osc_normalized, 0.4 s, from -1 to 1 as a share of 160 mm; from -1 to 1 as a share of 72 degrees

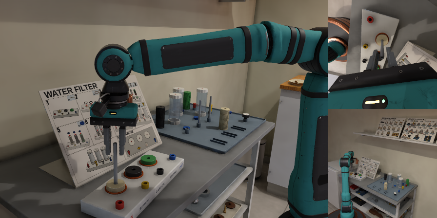R 489 408 149, 0 0 -100, 82 57 0, 23. Camera 10 891 461, 54 -79 -28, -82 -57 4

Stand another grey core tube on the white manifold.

[0.029, -0.211, 0.309, -0.001, 0.002, 0.000, 0.50]
